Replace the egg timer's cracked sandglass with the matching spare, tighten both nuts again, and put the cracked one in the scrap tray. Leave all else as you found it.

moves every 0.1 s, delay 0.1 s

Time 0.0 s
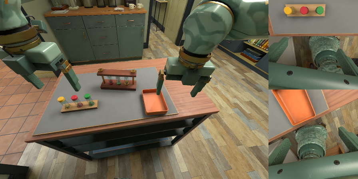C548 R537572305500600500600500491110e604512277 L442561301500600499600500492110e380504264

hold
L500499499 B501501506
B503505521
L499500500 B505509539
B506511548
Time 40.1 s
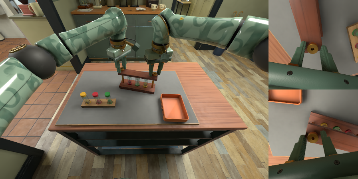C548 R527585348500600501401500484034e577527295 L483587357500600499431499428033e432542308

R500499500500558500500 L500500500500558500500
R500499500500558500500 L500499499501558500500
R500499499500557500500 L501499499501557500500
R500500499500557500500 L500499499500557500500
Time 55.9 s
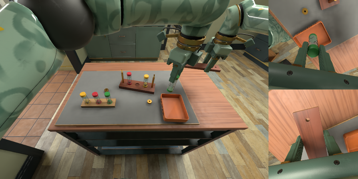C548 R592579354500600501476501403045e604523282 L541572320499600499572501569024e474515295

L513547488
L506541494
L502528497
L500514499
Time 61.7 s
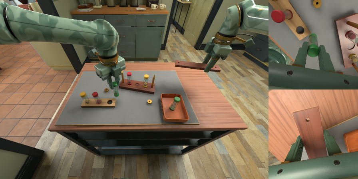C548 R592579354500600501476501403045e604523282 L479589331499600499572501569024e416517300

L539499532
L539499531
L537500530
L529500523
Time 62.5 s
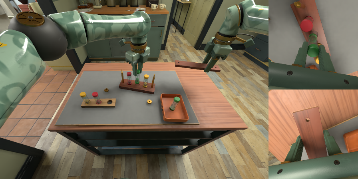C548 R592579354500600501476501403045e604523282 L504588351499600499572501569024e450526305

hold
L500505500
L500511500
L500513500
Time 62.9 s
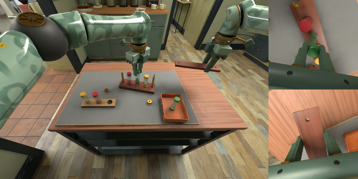C548 R592579354500600501476501403045e604523282 L505589352499600500572501569024e450526306

L499510500
L499508499
L500506499500500500515
L500503499
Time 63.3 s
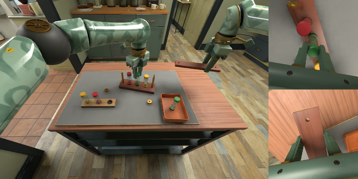C548 R592579354500600501476501403045e604523282 L505594352499600499572501569024e450529306

hold
hold
L499498499
L500490499
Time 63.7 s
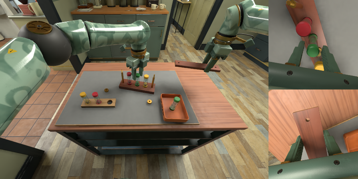C548 R592579354500600501476501403045e604523282 L505595352499600499572501569039e450529306

L499480499
L491471498500501500500
L481469496
L466475493500502499500
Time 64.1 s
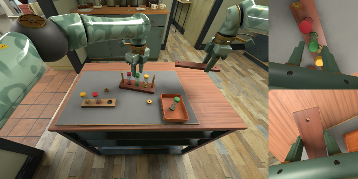C548 R592579354500600501476501403045e604523282 L503588352499600499573501569039e449526306

L455485491
L448493490500503500500
L448498490499503501500
L448505490499503501500
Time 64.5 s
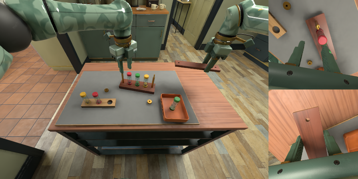C548 R592579354500600501476501403045e604523282 L487581349500600500574500567039e430519304

L451513491
L457526492500502500500
L466536493500502500500
L477545495
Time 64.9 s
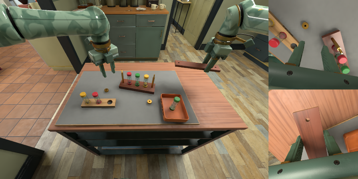C548 R592579354500600501476501403045e604523282 L467586345500600500577500564039e412522300

L486547497
L493540498
R498499499 L497527499500501500500
R490499498 L499513499
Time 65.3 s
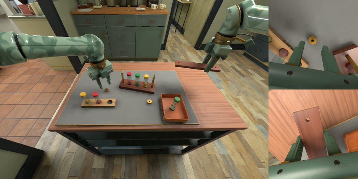C548 R592579354500600501476501403045e604523282 L460605344500600499577501563039e406532299

R480499498 L500504499500500500500
R465499498
R454499497
R448499496
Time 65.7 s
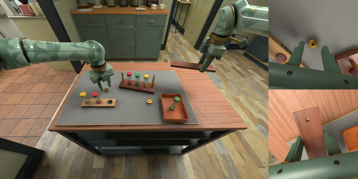C548 R584579353500600501476501403045e602523283 L460609344500600499578501563039e406534300

R447499496
R447499496
R447499497500499501500
R447499497
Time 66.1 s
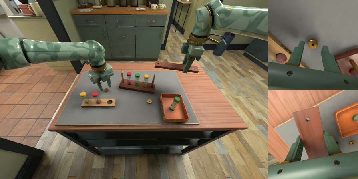C548 R562579352500600501476501403045e594522287 L460608344500600499578501563039e406534300

R447499497
R448499496
R447500496
R448501497
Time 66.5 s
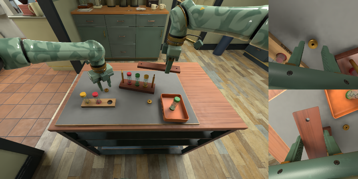C548 R540579351500600500476500403045e582522292 L460608344499600499578501563039e406534300

R451501497
R460503497 L500499500
R473504498
R487503499
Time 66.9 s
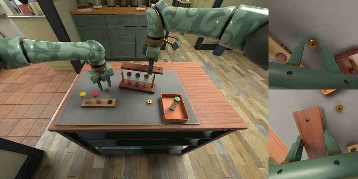C548 R520580350500600500477500403045e568523295 L460608344500600499578501563039e406534300

hold
hold
hold
hold
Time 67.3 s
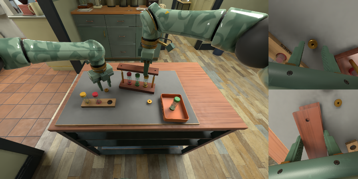C548 R516581350499600501477501403045e565524296 L460608344500600499578501563039e406534300

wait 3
R501505500
R501510500
R500512499
R500509499
R500508500
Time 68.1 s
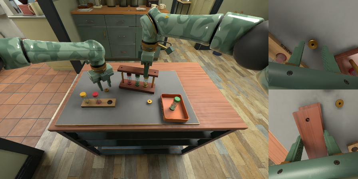C548 R517585350499600501477500403045e565526296 L460608344500600499578501563039e406534300

R500508500 L500499499
R500509499
R500508499501500500515
R500504499
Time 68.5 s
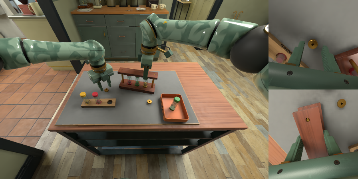C548 R517589350500600501477501403045e565528296 L460608344500600499578501563039e406534300

R500501499500500500500
hold
R500498499
R500490499
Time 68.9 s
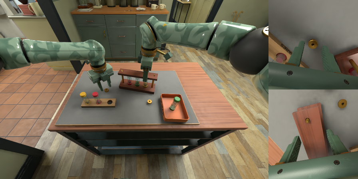C548 R517590350500600501477501403060e566529297 L460608344500600499578501563039e406534300

R501482498500497500500
R502480492500484500500
R503483485500469500500
R504487479500458500500
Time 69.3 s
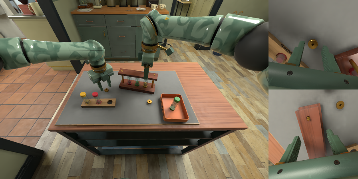C548 R517585349500600501485501401060e567525296 L460608344500600499578501563039e406534300

R505492476500452499479
R504497475500450499500
R504499475500449500500
R505504474499449500500e519498495
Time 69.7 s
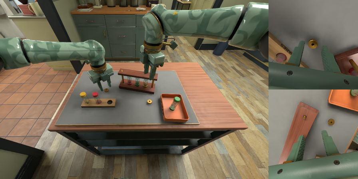C548 R518581341500600502541501409039e574520293 L460608344500600499578501563039e406534300

R505509474499449500500e518502496
R505521476500451499500e515507498
R504531478500456499500e513514500
R503542483499466500500e508520503
